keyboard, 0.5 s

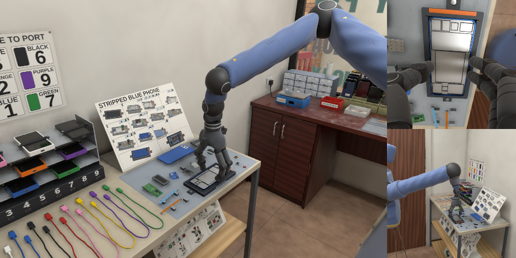R 66 591 886, 0 100 0, 73 0 -68, 62, tips 0 -43 176, 15 41 178, -15 41 178. Base. Camera 636, 0 42 91, 100 1 0

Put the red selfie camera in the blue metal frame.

> r12 x1 thumb 0 1 0
